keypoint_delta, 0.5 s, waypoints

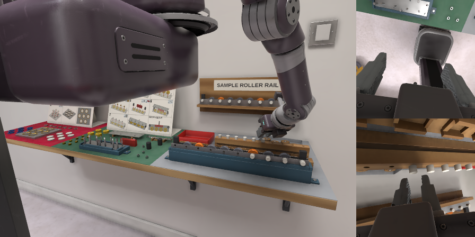R 314 244 720, -7 61 79, -100 0 -9, 22. L -305 15 715, 0 100 0, 91 0 -41, 94. Base. Camera 326, -1 24 97, 100 4 0

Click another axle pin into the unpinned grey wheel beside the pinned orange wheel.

R500515500 L500500500500500500500500500 B500500500
